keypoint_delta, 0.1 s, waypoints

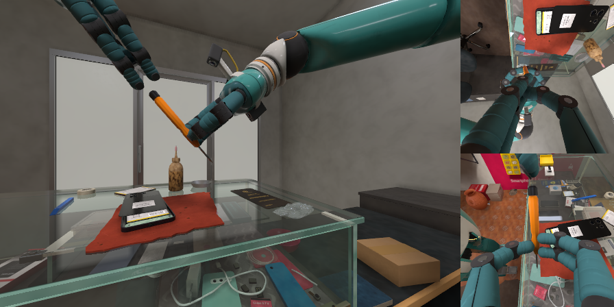R -60 -21 220, -70 67 -26, -37 -2 93, 4, tips 0 -13 129, 12 8 131, -12 8 130. L -126 -112 204, 49 76 43, -50 -15 85, 0, tips 0 -13 130, 12 -15 156, -12 -17 157. Base. Head -22 0. Camera 114, 0 0 100, 100 0 0

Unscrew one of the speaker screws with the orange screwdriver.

R500500500499499504502499496t500508495i500494497m500493496 L501499500494500508502503492t500513508i500489500m500489500 B500500500 E500497
